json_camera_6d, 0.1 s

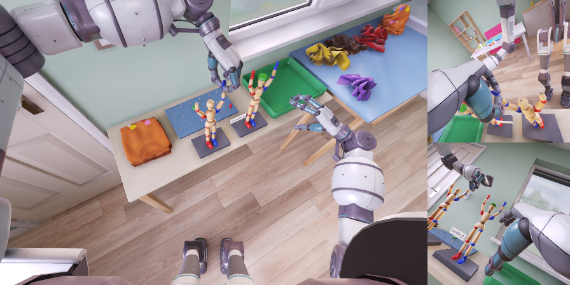R 357 -120 762, -66 -26 71, -38 -70 -60, 119, tips 21 -14 152, 30 130 154, 6 130 154. L 39 -183 596, 6 57 82, -77 -50 40, 0, tips 24 -41 133, 29 -67 136, 8 -56 79. Base. Camera 1508, 0 -47 -88
{"right": {"position": [0.357, -0.120, 0.762], "rotation": [-0.652, 0.663, -0.367, -0.376, -0.703, -0.604], "gripper": 0.119, "thumb": [0.021, -0.014, 0.152], "index": [0.030, 0.130, 0.154], "middle": [0.006, 0.130, 0.154]}, "left": {"position": [0.039, -0.183, 0.596], "rotation": [-0.639, 0.651, -0.410, -0.767, -0.499, 0.404], "gripper": 0.000, "thumb": [0.024, -0.041, 0.133], "index": [0.029, -0.067, 0.136], "middle": [0.008, -0.056, 0.079]}, "base": [0.000, 0.000, 0.000]}

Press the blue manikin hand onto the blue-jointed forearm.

{"right": {"position": [0.358, -0.120, 0.762], "rotation": [-0.652, 0.663, -0.367, -0.375, -0.703, -0.604], "gripper": 0.119, "thumb": [0.021, -0.014, 0.152], "index": [0.030, 0.130, 0.154], "middle": [0.006, 0.130, 0.155]}, "left": {"position": [0.040, -0.180, 0.598], "rotation": [-0.621, 0.660, -0.422, -0.781, -0.475, 0.405], "gripper": 0.000, "thumb": [0.026, -0.049, 0.130], "index": [0.029, -0.059, 0.131], "middle": [0.008, -0.056, 0.079]}, "base": [0.000, 0.000, 0.000]}
